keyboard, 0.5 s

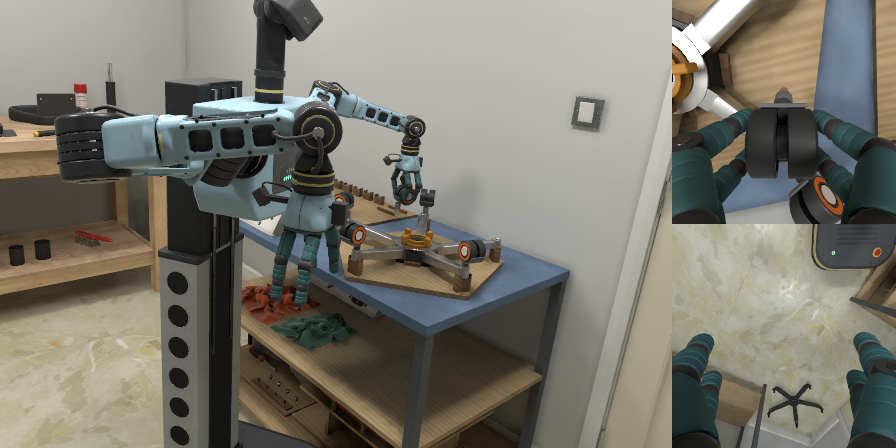R -18 339 775, 0 100 0, 35 0 94, 112, tips 19 -66 131, 19 66 131, -19 66 131, -19 -66 131. L 260 471 1814, -1 100 1, -40 -1 92, 42, tips 18 28 130, 19 -31 131, -19 -30 131, -19 29 131. Base. Camera 1398, 2 31 95, 100 -7 0

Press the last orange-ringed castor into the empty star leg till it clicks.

R> d1 w1 L> d1 f1 w1 x15 B 37 1 -10.4
